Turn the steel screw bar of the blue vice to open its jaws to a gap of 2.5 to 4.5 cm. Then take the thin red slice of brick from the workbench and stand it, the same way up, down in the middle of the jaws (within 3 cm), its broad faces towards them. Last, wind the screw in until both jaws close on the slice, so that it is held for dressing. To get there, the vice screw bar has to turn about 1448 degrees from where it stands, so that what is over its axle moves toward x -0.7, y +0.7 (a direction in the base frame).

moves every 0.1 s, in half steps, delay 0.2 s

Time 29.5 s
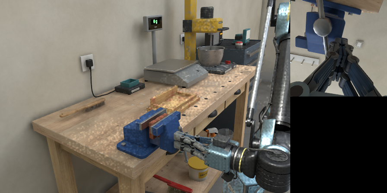C520 R525590410420501561439500420000

R554540576
R538572551
R515590520
R491596489
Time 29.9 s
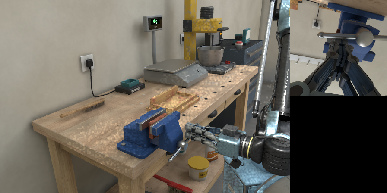C520 R535597424420499560440500420000

R469582460
R450554437
R441522426
R441482426
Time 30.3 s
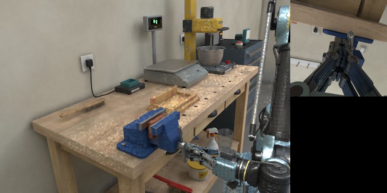C520 R530613418420499561439500420000

R440452421
R462426451
R483420478
R497434494
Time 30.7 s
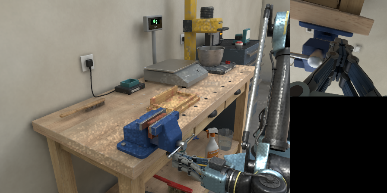C520 R519606405421501561439500421000

R502462500
R504482503
R502494500
hold
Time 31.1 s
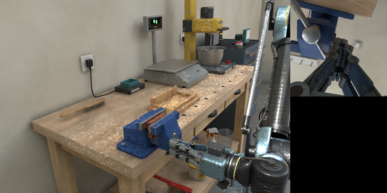C520 R519596405421501561439500421000

hold
R504488503
R511476511
R526464532
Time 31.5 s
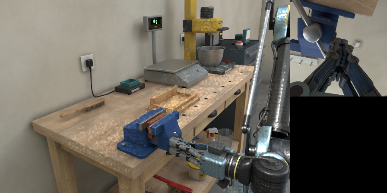C520 R519595405420500561439500420000

R540460552
R551478569
R555506574
R553542574
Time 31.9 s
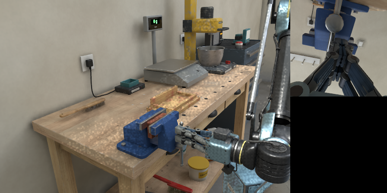C520 R526589414420501560440500420000

R541574556
R514592518
R491598489
R466582455
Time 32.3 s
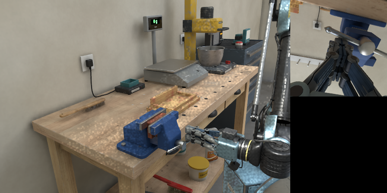C520 R534602426420499560440500420000

R448556435
R440518423
R438480423
R441444426
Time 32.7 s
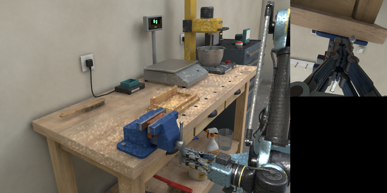C520 R526614416421499562438499421000

R462414451
R491402489
R515404520
R538428551
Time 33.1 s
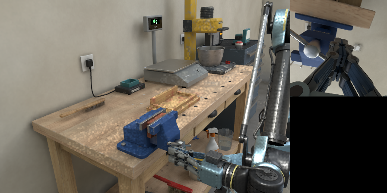C520 R518598406421501561439500421000

R551456569
R557496574
R558532578
R544568560
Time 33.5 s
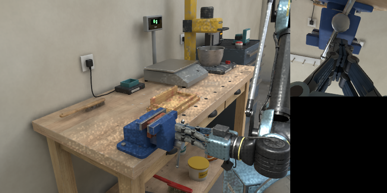C520 R527589418420501560440499420000

R522590529
R495596495
R474588468
R459564446
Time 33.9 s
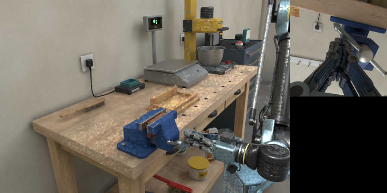C520 R532606426420499560440500420000

R454534439
R455508442
R457494444
R464480453
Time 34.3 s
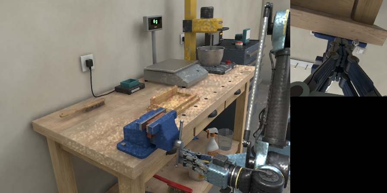C520 R524615416421499561439499421000

R474474468
R483474476
R488474482
R492478487
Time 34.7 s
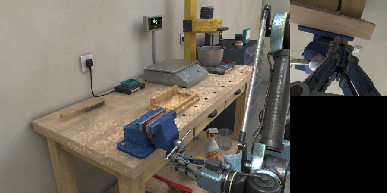C520 R518610408421500561439500421000

R493482491
hold
hold
R500498498
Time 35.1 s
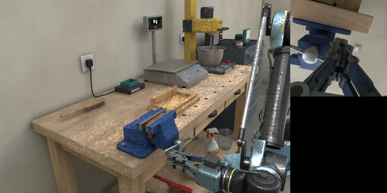C520 R517607406421500561439500421000

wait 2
R499494496
R499490496
R499488496
R499488496
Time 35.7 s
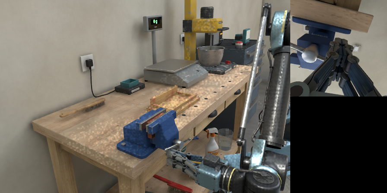C520 R516606406420500561439500420000

R499486496
R499486496
R499486496
R498486498
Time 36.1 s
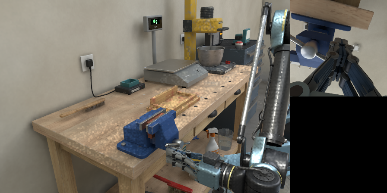C520 R516604406420500561439500420000

R500486498
R500484498
R502484498
R502482500
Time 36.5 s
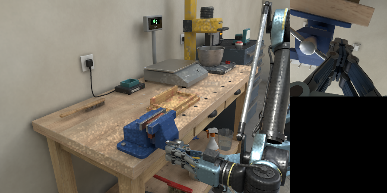C520 R516602406420501561439500420000

R500500498500500500500
R501502496502500502500
hold
hold
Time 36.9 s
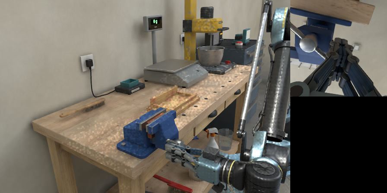C520 R516601405420502560440499420000

hold
hold
R507502495502502500500
R515506490
R526508483
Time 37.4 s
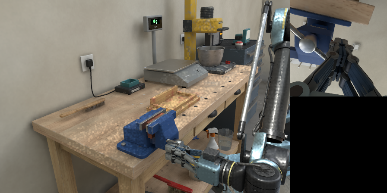C520 R516601405420501560440500420000

R533508476500500500540
R536498474495500491540
R531484476486500482540
R529472476483500478540
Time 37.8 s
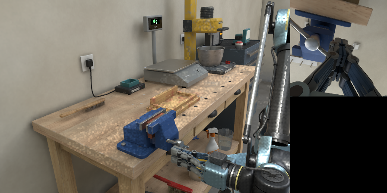C520 R522603401421501561439500421005

R525470477483500478540
R520478485486500482540
R513486490493500489540
R505492493497500496527
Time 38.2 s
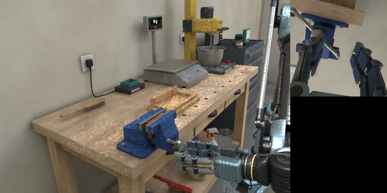C520 R528597397423521560439500421082

hold
hold
hold
R500500498
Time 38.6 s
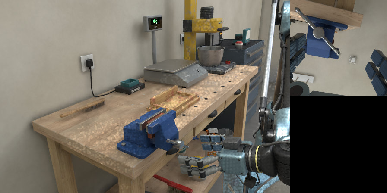C520 R529596396423526559439500421120

hold
hold
hold
hold
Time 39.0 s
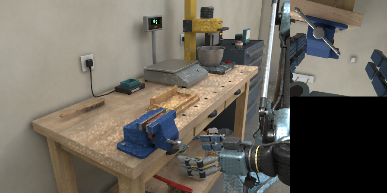C520 R529596396423525559439500421120

hold
hold
hold
hold
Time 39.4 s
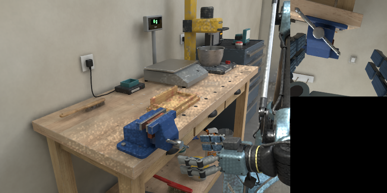C520 R529596396423525559439500421120

hold
hold
hold
hold
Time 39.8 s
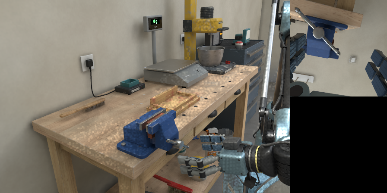C520 R529596396423525559439500421120

hold
hold
hold
hold
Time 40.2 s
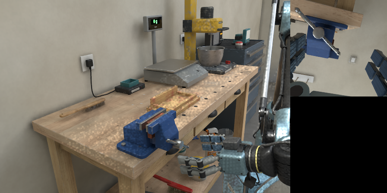C520 R529596396423525559439500421120

done
